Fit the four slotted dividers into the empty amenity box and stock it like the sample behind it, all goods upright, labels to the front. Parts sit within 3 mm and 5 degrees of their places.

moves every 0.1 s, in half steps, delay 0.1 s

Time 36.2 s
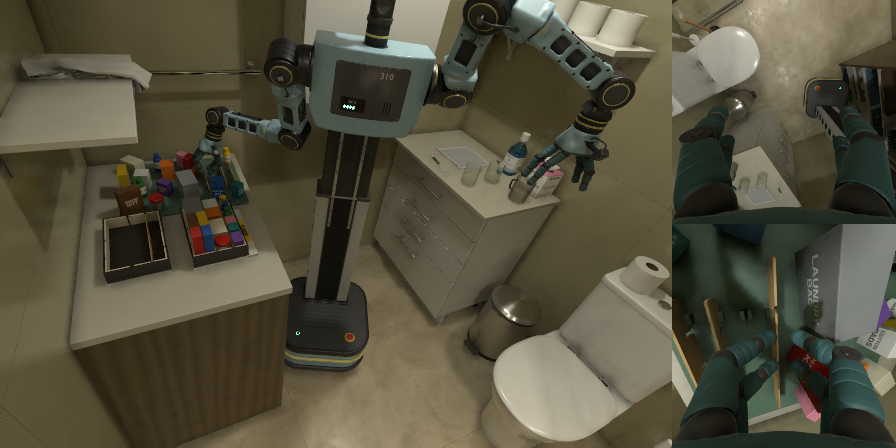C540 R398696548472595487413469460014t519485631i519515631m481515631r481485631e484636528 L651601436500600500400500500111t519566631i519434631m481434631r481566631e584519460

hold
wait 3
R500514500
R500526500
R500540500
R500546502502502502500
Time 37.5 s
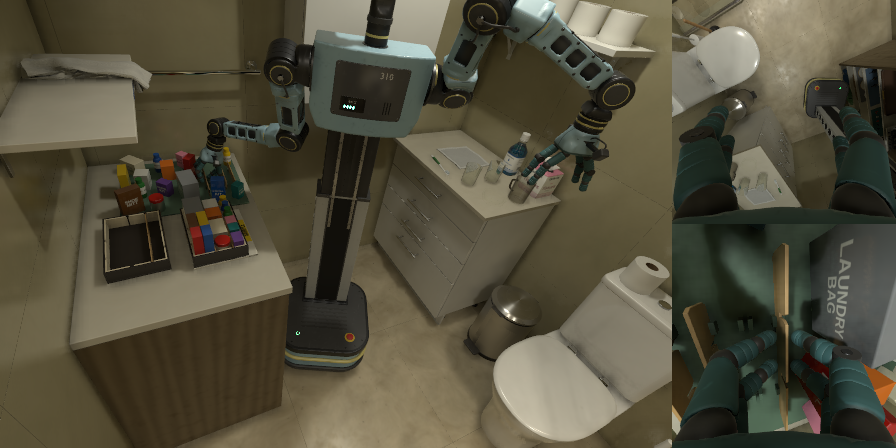C540 R398706548472595487413469461014t519485631i519515631m481515631r481485631e482637527 L651601436500600500400500500111t519566631i519434631m481434631r481566631e584519460

hold
Rt500505500i500495500m500495500r500505500
hold
Rt500505500m500495500r500505500
Rt500505500i500495500m500495500r500505500
Rt500505500i500495500m500495500r500505500
Rt500503500i500495500m500495500r500505500
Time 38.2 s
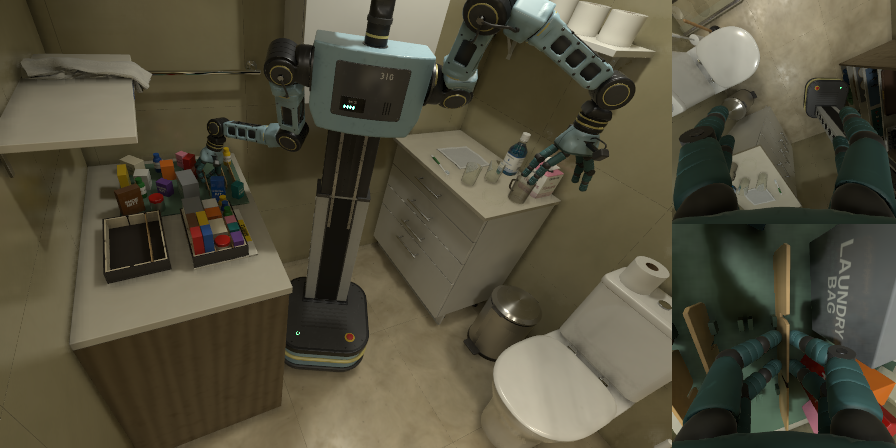C540 R398706548472595488413469461002t519491631i519510631m481510631r481491631e482637527 L651601436500600500400500500111t519566631i519434631m481434631r481566631e584519460

Rt500502499i500498499m500497499r500503499
Rt500505497i500493496m500492496r500507496
R500502500t500507497i500490495m500490495r500510495
Rt500507497r500510495
R500490500i500492496
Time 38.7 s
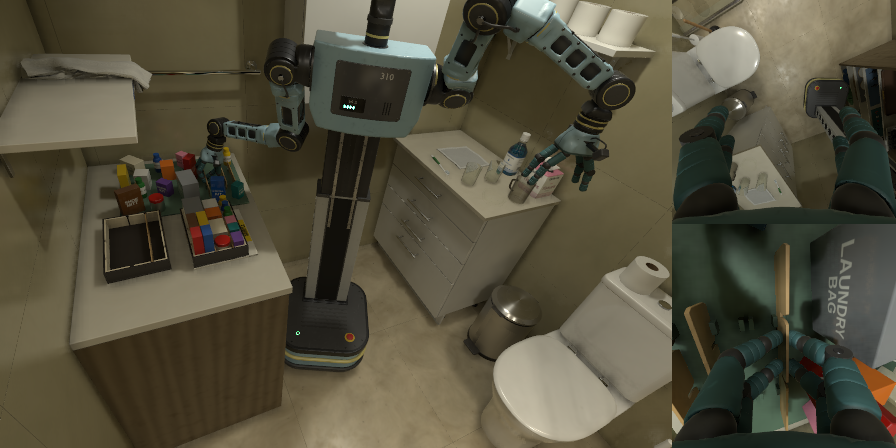C540 R398706548472595488413469461000t519492631i519508631m481508631r481492631e483637527 L651601436500600500400500500111t519566631i519434631m481434631r481566631e584519460

R500474496t500506497
R501448492r500509496e512500497
R499424488e516498498
R502406486e514498500
R502396484e505504489
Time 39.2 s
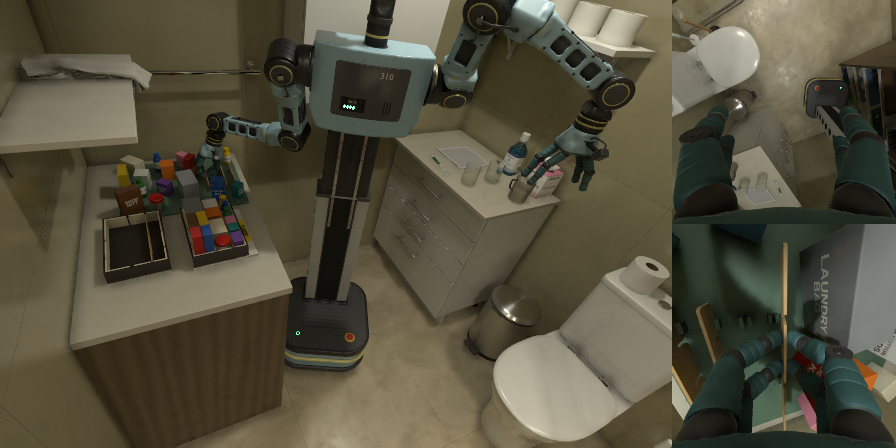C540 R398697547472595488413469461000t519493631i519508630m481507631r481493631e485637527 L651601436500600500400500500111t519566631i519434631m481434631r481566631e584519460

R499396474e498506486
R497402459500500498500e492508485
R490422434500500496500
R483454407501498494500
R475484388501498492500
